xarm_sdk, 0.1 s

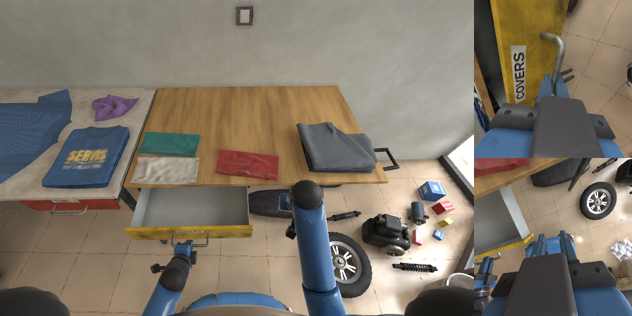R 417 -180 897, 27 -4 -96, -13 -99 0, 28. L 355 186 708, 67 0 -74, -74 -2 -67, 12. Base. Head 0 52. Camera 104 -2 1577, 62 0 -78, 0 -100 0
right.set_servo_cartesian([416.7, -179.5, 897.0, -180.0, -15.9, -7.6])
right.set_gripper_position(258)
left.set_servo_cartesian([355.0, 186.1, 707.6, -138.1, -0.6, -89.1])
left.set_gripper_position(106)
base.move(0.0, 0.0, 0.0)
head.move(-0.1, 51.7)

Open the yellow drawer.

right.set_servo_cartesian([417.3, -178.6, 896.8, -180.1, -15.9, -7.6])
left.set_servo_cartesian([353.6, 188.7, 709.9, -138.0, -0.2, -89.5])
left.set_gripper_position(0)
base.move(-35.9, -0.2, 0.0)
head.move(-0.2, 51.7)
